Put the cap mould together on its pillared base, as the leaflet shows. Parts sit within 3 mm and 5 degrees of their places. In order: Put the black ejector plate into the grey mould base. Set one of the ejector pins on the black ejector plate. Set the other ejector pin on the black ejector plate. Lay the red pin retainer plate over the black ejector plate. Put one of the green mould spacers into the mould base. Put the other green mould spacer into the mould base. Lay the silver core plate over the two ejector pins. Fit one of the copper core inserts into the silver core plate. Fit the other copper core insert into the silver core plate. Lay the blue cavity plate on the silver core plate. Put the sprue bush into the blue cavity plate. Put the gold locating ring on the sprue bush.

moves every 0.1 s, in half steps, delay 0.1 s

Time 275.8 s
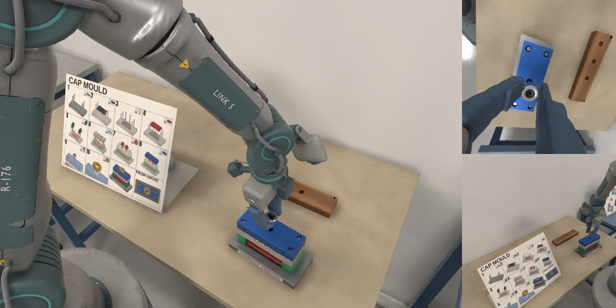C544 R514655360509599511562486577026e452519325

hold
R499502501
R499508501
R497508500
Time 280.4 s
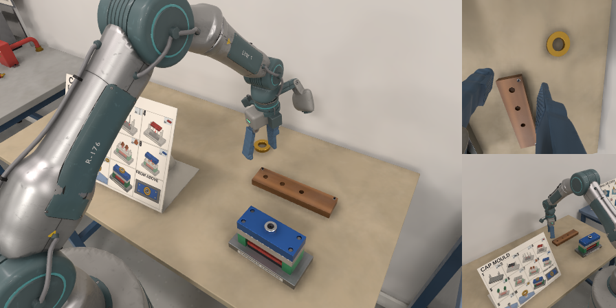C544 R520672435510599505588489547070e465550369

R509530601503516499500
R506534580503514499500
R502538550503508499500
R503530522503504499500
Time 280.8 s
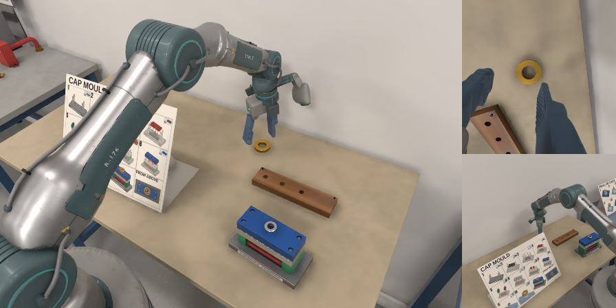C544 R521679455510599503592490537070e467569381

R503512505
hold
hold
R499496496500500500500
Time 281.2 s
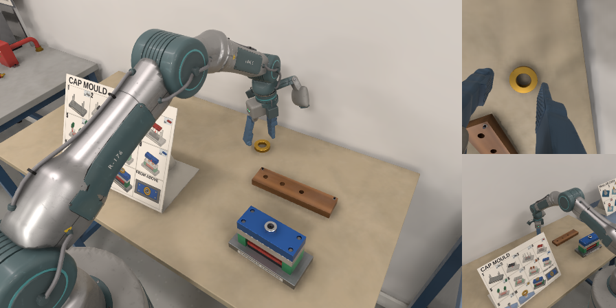C544 R521682457510599504593489536070e467575384

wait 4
R501496496
R502496494
hold
hold
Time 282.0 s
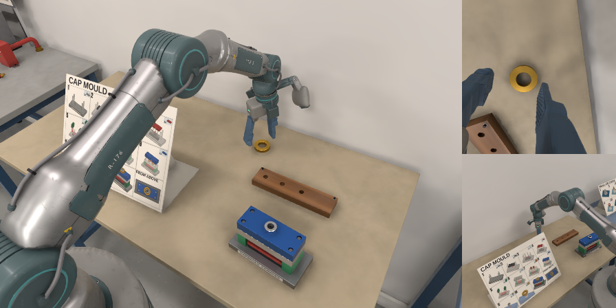C544 R522682457510599504593489536070e467574384

hold
R499506502
R498516506
R498528506
R499532502
